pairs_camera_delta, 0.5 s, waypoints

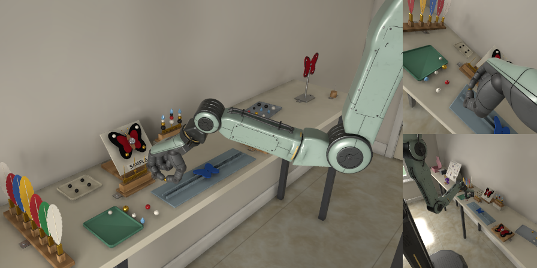R -102 135 1105, -3 89 45, -86 -26 45, 0, tips 22 43 128, 24 68 130, 8 52 81, -13 50 73. Base. Camera 694, 3 -89 -45

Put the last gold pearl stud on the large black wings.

position x=+138 y=-58 z=+125 rotation rx=-0.2 ry=+11.0 rz=+5.0 thumb thumb_x=+0 thumb_y=+2 thumb_z=-1 index index_x=+0 index_y=-2 index_z=-1 middle middle_x=+0 middle_y=+0 middle_z=+0 ring ring_x=+0 ring_y=+0 ring_z=+0 | base forward=+0 left=+0 turn_left=+0.0
